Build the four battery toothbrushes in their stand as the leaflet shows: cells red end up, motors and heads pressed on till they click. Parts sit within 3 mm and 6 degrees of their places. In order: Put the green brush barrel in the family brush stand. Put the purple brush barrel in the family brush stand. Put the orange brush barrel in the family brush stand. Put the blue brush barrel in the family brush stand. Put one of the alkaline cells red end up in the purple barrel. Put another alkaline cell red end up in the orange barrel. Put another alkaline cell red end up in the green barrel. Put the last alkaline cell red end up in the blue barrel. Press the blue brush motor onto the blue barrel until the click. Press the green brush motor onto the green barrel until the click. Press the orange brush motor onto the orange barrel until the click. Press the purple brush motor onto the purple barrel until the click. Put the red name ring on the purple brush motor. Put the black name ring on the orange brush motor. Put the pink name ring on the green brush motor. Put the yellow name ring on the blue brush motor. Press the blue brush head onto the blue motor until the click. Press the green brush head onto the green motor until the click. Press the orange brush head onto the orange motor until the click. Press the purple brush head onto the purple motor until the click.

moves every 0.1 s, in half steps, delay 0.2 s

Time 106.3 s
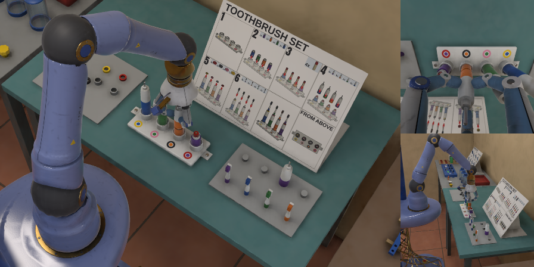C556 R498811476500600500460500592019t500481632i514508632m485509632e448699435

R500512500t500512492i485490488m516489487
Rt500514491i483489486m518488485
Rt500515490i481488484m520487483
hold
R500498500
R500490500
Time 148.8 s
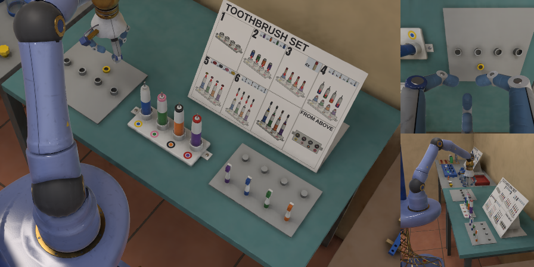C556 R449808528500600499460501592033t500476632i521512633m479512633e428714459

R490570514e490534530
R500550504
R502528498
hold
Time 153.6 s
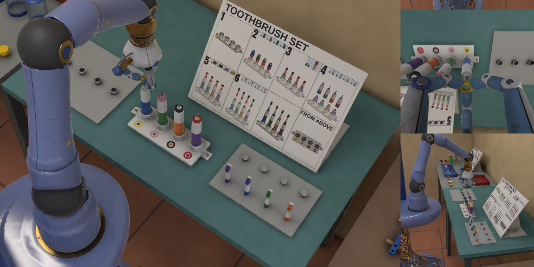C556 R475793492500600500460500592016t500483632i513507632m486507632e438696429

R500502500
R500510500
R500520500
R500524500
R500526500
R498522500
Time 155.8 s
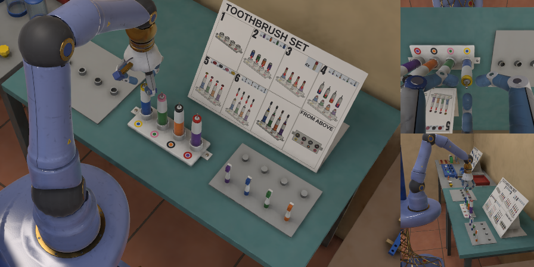C556 R476795491500600500460500592033t500475633i521512633m479512633e439696429

R571488437t500502499i497498498m503498498
R579494429t500505497i493496496m507496496e512494482
R581500425t500500499i499500500m501499500
R583504425t500499501i502501502m498501502
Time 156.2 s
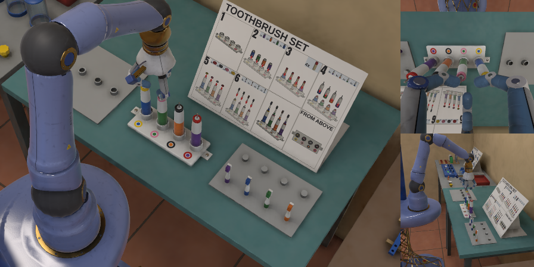C556 R488792481500600500460500592025t500479632i517510631m483510631e442694424

R583506423t500498502i504502503m496502503
R583508425
R581510425
R583514425
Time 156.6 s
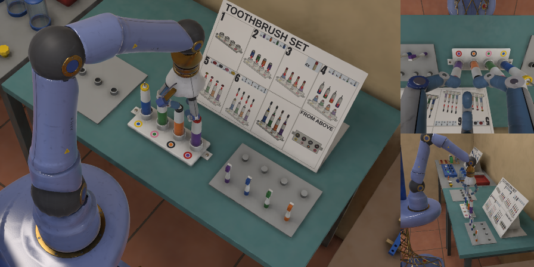C556 R505793464499600500460500592025t500479632i518510632m482510632e447694423

R581516427500500498500
R581520427e544518526
R579526427
R577532429
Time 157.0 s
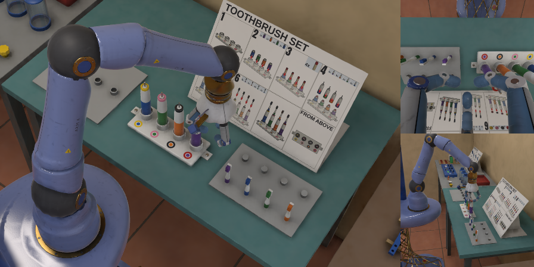C556 R523796449499600500460499592026t500479632i518510633m482511633e456697427

R567540437
R554546451
R532546472
R512538490
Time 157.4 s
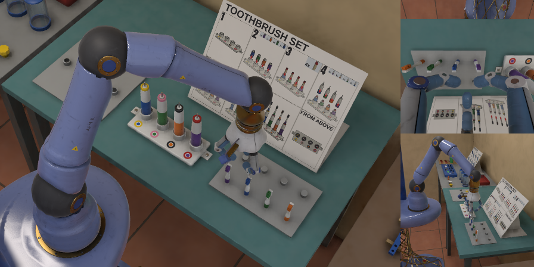C556 R538803434499600500460500592026t500479632i518510633m482511633e469704431

R502522498
R500508500
hold
hold
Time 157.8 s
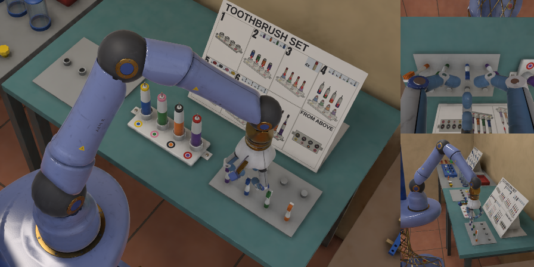C556 R541810432500600500460500592026t500479632i518510633m482511633e472706432

R498512502
R498526502
R498546502e518518518
R500560500
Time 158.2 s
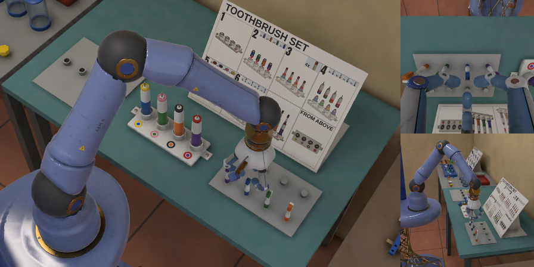C556 R541812432500600500460500592026t500479632i518510633m482511633e473706433

R500568500
R498566498t500503500i498499500m503499500
R498552498t500506500i496498500m504498500
R500534500i496498500m505497500
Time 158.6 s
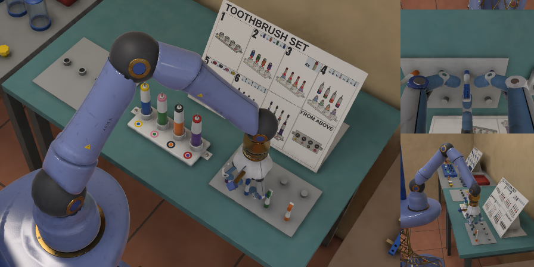C556 R541825432500600500460500592026t500479632i518510633m482511633e479712436

R500518500t500504500i496498500m504497500
Rt500503500i496497500m504497500
Rt500503500i496497500m505497500
Rt500504500i495497500m505497500
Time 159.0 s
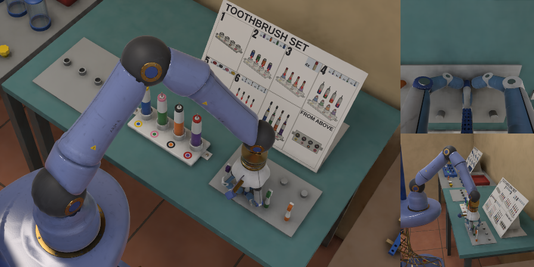C556 R541832432500600500460500592015t500485632i514508633m487508633e482714437

Rt500504500i495498500m501500500
Rt500500499i499500499m502499498
Rt500506495i490495492m511494491
Rt500512491i484490485m518489484
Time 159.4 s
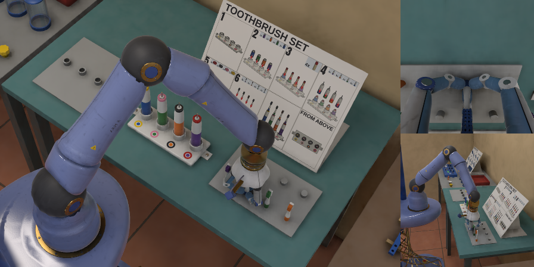C556 R541832432500600500460500592009t500488633i510506634m489506634e482714437

Rt500513491i484490485m518490485
R500498500
R500490500i484490486
R500480500
